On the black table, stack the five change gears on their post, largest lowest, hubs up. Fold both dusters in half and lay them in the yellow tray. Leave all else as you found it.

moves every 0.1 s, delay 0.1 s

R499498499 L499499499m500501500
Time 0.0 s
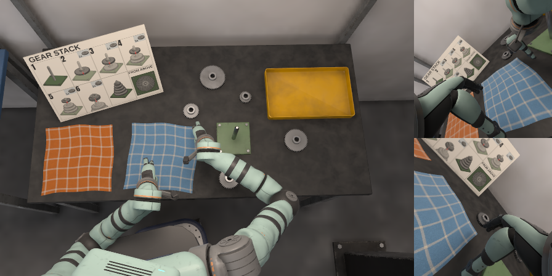C575 R495834341500600500477500597081t513490603i518589604m503590605e562788275 L457810302500600500523500403081t513510603i518411604m503410605e410806244

R495494502500500501500t500506501i500494501m500494500 L494498501500502500500t500494501i500506501m500506500
R489489508500500503500t500511501i500489501m500488500 L485497504500504500500t500489501i500511501m500512500e477496511
R481482516499500505500t500511501i500487501m500488500 L474497508500507500500t500488501i500512501m500512500e460493516
R474475522498500507500t500512500i500489500m500488500 L464497512500509500500t500488500i500511500m500512500e450490514
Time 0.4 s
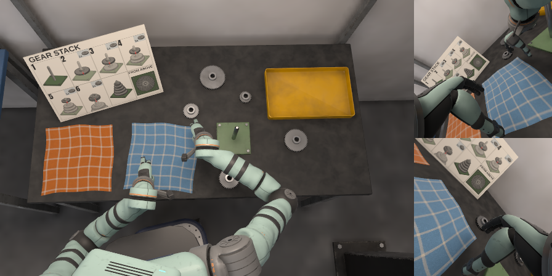C575 R492831343497600499477500597071t513497605i518580606m503581605e560788277 L453809303500600500518500402071t513503605i518420606m503419605e405805246

R470472525498500508500t500511500i500489500m500488500 L458497514500511499500t500489500i500511500m500512500e446487510
R470470526499500508500t500512500i500490500m500488500 L457496514500511499500t500489500i500510500m500511500e445484506
R470470525499500508500t500505500i500498500m500498500 L458496513500511500500t500494500i500502500m500502500
R470470525499500509500t501516498i500491499m500495499 L459496513500511500500t501483498i500509499m500505499
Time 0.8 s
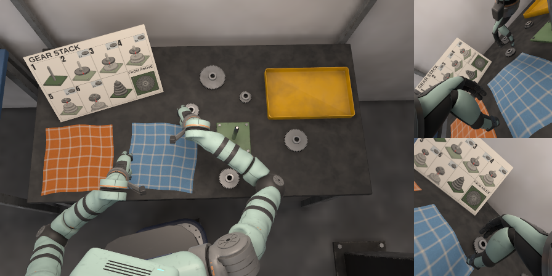C575 R479819355485599496477500597044t513511605i518567606m503567605e551786288 L435809309500600500502500400045t513489605i518432606m504433605e382800251

R471471526498500509500t500503500i500498500m500498500 L459496513500512500500t500497500i500503500m500503500
R470471526498500509500t500507499i500493499m500495499 L458496513501512500500t500492499i500508499m500506499
R470471525499500508500t500496500i500501500m500499500 L464497512501510500500t499505500i500499500m500501500
R471471525499500508500 L472498509500507500500i500498500
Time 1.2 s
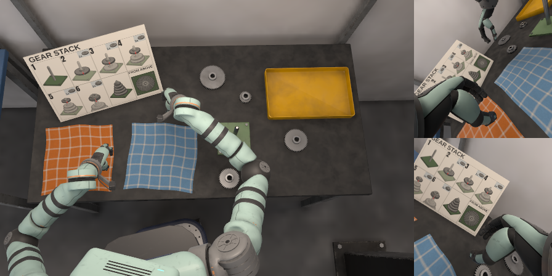C575 R465807366473596493477501597032t513518604i518562605m503564605e539780298 L417807315500600500485500401031t513481604i518438605m504437605e363792248

R475474522499500508500 L484498504500504500500
R481480516500500506500 L494498501
R490488509i500501500
R497494503
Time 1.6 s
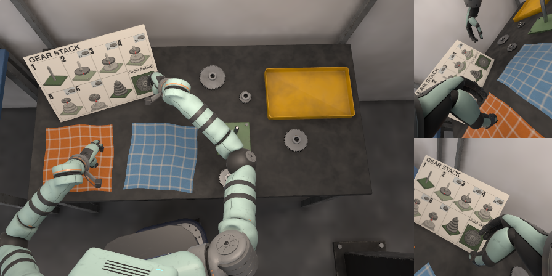C575 R454798375464593491477500597037t513515604i518564605m503564605e528774305 L411807318500600500479500402038t512486604i518436605m504436605e357789245

R500497500500501501500
hold
hold
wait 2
R501498498 L501498498
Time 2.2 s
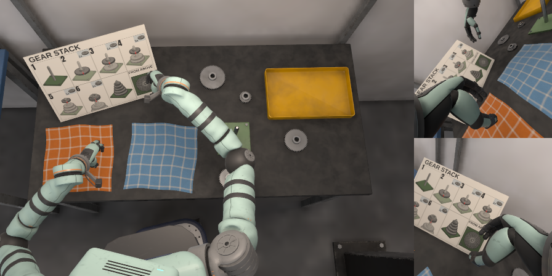C575 R454797376463592491478500597038t513514604i518565605m503564605e527773305 L411807318500600500480500402038t512486604i518435605m504436605e357789245

hold
R501498498
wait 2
R500498499
Lt500503501i499496501m500504498
Lt500511501i498487501m500515489
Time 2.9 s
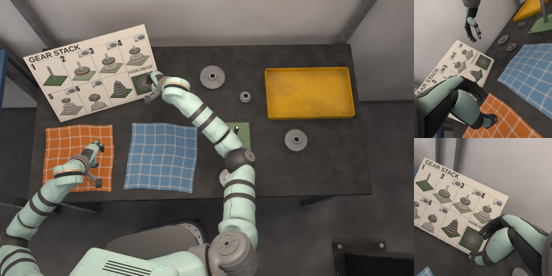C575 R454797376463592491478500597038t513514604i518565605m503564605e527773305 L411807317500600500480500402038t512486604i518435605m504436605e357789245

Lt500519501i496481500m501525474
Lt500521499i496481498m501521467
Li497488497m501512473
hold
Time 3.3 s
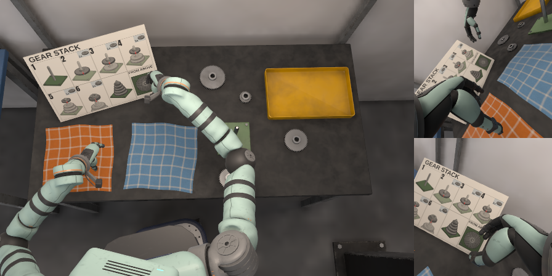C575 R454797376463592491478500597038t513514604i518565605m503564605e527773305 L411807317500600500480500402053t512503605i514416606m504460580e357789245

Lm501502494
Lm501500495
hold
hold
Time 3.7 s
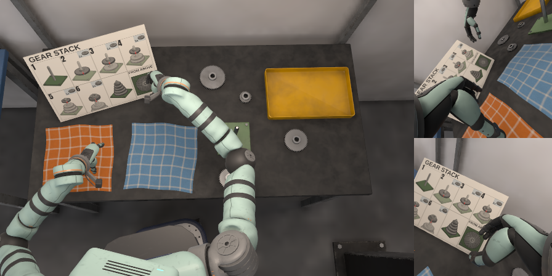C575 R454797376463592491478500597038t513514604i518565605m503564605e527773305 L411807317500600500480500402059t512510603i513413605m505464565e357789245

Rt500498501i500503501m500498500
Rt499491501i498510501m500487493
Rt500483501i497518500m501476478
Rt500479499i496519498m502476464
